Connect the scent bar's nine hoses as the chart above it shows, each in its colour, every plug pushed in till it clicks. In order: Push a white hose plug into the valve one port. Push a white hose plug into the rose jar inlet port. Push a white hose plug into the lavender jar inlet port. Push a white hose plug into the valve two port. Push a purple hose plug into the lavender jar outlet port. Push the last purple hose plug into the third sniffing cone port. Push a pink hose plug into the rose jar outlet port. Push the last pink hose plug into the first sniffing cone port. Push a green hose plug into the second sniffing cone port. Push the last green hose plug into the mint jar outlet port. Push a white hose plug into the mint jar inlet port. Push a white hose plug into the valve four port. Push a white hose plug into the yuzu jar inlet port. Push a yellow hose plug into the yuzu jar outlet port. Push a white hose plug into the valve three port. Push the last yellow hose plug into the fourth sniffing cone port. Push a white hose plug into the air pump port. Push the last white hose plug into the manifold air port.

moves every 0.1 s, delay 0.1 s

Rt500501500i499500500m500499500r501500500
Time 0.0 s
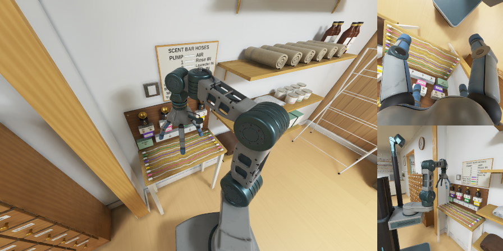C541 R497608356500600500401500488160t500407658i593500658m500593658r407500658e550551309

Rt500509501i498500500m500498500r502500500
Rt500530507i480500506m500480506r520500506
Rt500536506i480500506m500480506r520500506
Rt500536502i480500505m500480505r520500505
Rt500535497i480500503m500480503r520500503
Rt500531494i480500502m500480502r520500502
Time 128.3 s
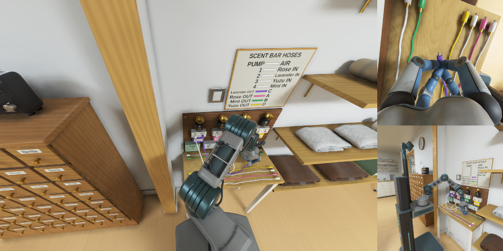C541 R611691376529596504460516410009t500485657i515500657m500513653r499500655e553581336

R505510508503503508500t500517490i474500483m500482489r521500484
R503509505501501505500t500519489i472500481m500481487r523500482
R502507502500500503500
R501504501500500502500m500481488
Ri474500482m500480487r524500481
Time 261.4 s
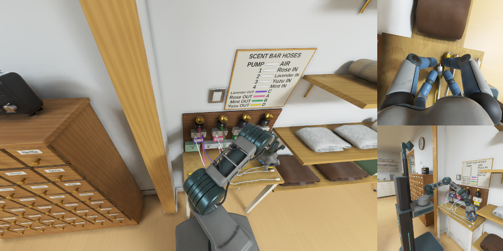C542 R640694373537592511457527414027t500477657i522500658m500523658r477500658e568590334

R500506500
R500503500
hold
R500501500
hold
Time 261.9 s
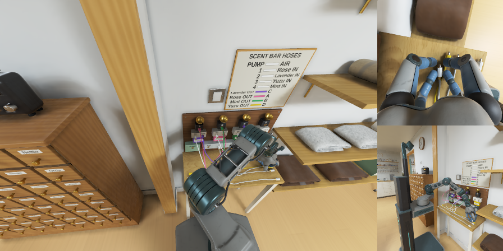C541 R640696373538592511457528414027t500477657i522500658m500523658r477500658e569592334

Rm500500499
Ri501500500
Rt500504500i495500500m500495500r505500500
Rm500496500
Rt500504500i494500500m500496500r505500500
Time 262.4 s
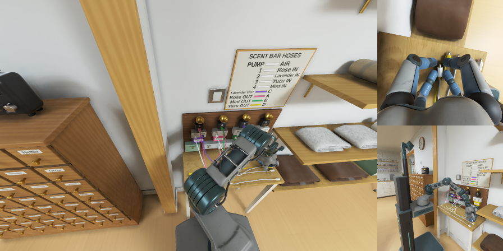C541 R640696373538592511457528414024t500479657i522500658m500521657r479500658e569592334

Rt500504501i494500500m500495500r506500500
Rt500504500i493500499m500499499r506500499
Rt500505500i492500499m500500499r507500499
Rt500506499i491500498m500500499r507500499
Rt500505500i491500498r506500499
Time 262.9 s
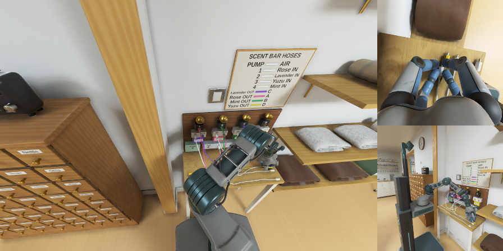C541 R640696373538592511457528414016t500485657i517500659m500520657r485500658e569592334

Rt500505500i492500498r506500499
Rt500505500i493500499r506500499
Rt500506500i494500500r506500500
Rt500507499i493500499r506500499
Rt500508498i491500498r508500498
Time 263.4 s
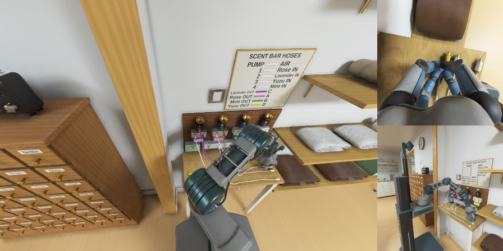C541 R640696373538592511457528414012t500489659i511500660m500520657r489500659e569592334

R500501500t500509498r509500498
R500499501t500509496i489500495m500494498r510500495
R499497502500499500500t500517490i477500486m500482492r522500487
R498495506500497500500t500526483i464500475m500470483r535500476
R497494512500494500500t500531479i458500467m500465477r541500468
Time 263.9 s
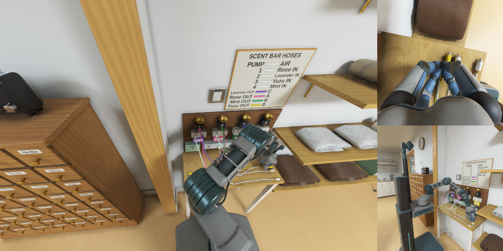C541 R640695374537592511458528414008t500491660i509500660m500518657r490500660e568591334

R496496517500492500500m500465476
R495501518500492500500t500530479r540500468
R495504516500493500500t500525484i467500476m500472483r533500476
R497505512500495500500t500519488i475500483m500480489r525500483
R498504507500497500500t500512493i485500491m500488495r515500491
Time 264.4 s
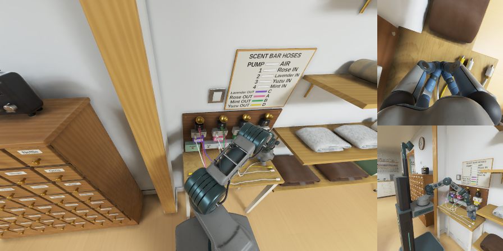C541 R637695382536592516469527409007t500491660i508500660m500518657r491500660e568592336

R499504503t500507496i492500495m500496498r508500495
Rt500507496i492500495r508500495
Rt500507496i492500495r508500495
Rt500507496
Ri492500495r507500496
hold
Rt500506497i493500496m500496499
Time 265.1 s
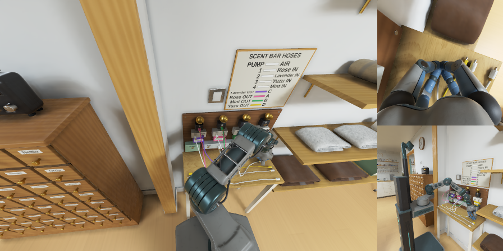C541 R637696383536592516471527408009t500490659i510500659m500518657r490500659e568593338

Rt500500497i499500497m500498499r501500497
Rt500490498i510500498m500502500r491500498
Rt500484499i517500499m500505501r484500499
Rt500485500m500506501r484500500
Rt500492500i509500500m500506501r490500500
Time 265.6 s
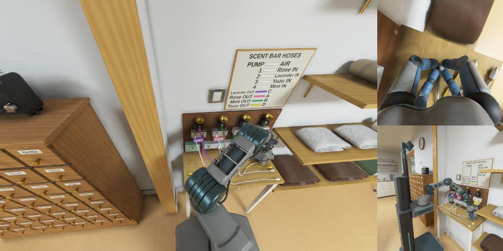C541 R637696383535592516471527408022t500478658i521500657m500519657r480500657e568593338

Rt500499500i503500500m500505501r497500500
R500498500i499500500m500502500r501500500
R500496500t500502500m500499500r502500500
R499493500
R497491498t500502500i499500500
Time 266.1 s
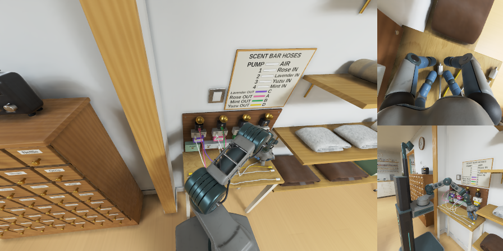C541 R637695383535592516471527408030t500475658i525500658m500524657r475500657e568592337

R492491496499499502500i499500500r501500500
R487493494499499503500i499500500
R483496493499500503500i499500500r501500500
R483497492498501503500
R487499493498500503500t500501500i499500500r501500500
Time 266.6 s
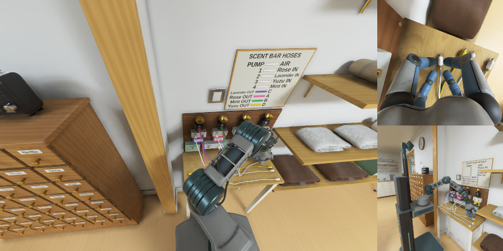C541 R631691381532593515471525408027t500476658i524500657m500523657r476500657e565588335

R492500496
R496500498
hold
hold
R501502500499500502500
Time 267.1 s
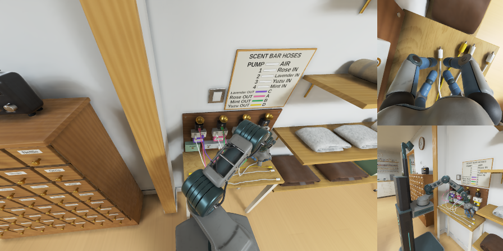C541 R628691379530594514470523407026t500477658i523500657m500523657r477500657e563586334

R502503501499500503500
R505506502499500504500
R506508503498500505500e511511505
R507510503497500506500
R506511503497500506500
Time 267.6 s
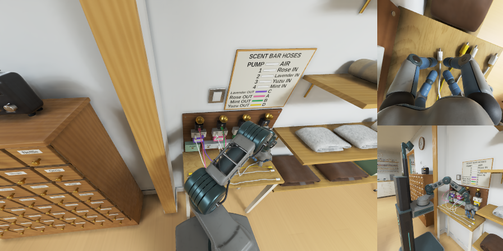C541 R629694380524597511469518407026t500477658i523500657m500523657r477500657e567589336

R505509502498501505500
R503506501499500503500
R501504500499500502500
R500504500
hold
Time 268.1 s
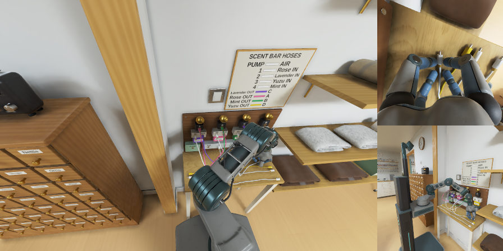C541 R631697381517598508467513406026t500477658i523500657m500522657r477500657e573593339

R500503500m500501501
Rm500502501
R500503500500500500500r499500501
hold
Rt500505500i495500500m500497501r503500501
Rm500496501
Rt500505500i495500500m500496500r504500500
Rt500505500i495500500m500495500r504500500
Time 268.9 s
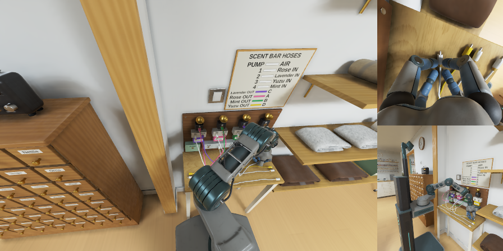C541 R631697381516598508467513406018t500481658i519500658m500519657r480500657e573593339

R501503500t500505500i495500500m500495500r504500500
Rt500500499i500500499r504500501
Rt500499499i501500499m500495500r504500500
Rm500495500r505500500
Rm500495500r505500500
